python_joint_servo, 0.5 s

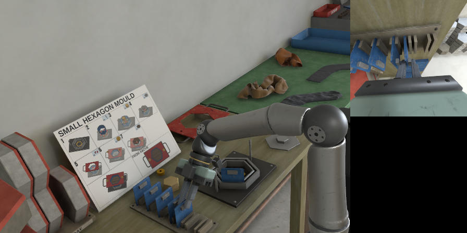R joints 79 -2 -11 117 42 70 -105, 184 -367 881, 64 -1 -77, 2 100 0, 13. Torso joints 238. Base. Camera 844 287 1660, -63 -62 -46, -65 75 -11
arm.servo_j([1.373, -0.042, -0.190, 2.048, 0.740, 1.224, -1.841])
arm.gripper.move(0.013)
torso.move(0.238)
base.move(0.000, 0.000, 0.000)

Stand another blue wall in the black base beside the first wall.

arm.servo_j([1.363, -0.092, -0.201, 1.915, 0.695, 1.335, -1.701])
arm.gripper.move(0.000)
